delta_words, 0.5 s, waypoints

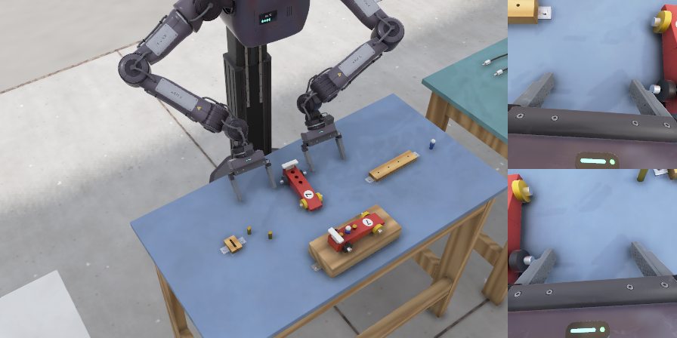R -28 1377 1191, 29 76 -58, -89 0 -45, 110. L 211 1376 1313, 29 77 -57, -89 -1 -45, 110. Base. Camera 1396, -2 73 68, 100 3 0

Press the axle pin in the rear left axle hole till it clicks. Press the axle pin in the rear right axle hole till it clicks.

R right 19 away 11 ccw 1 L left 19 down 1 near 8 B500500500
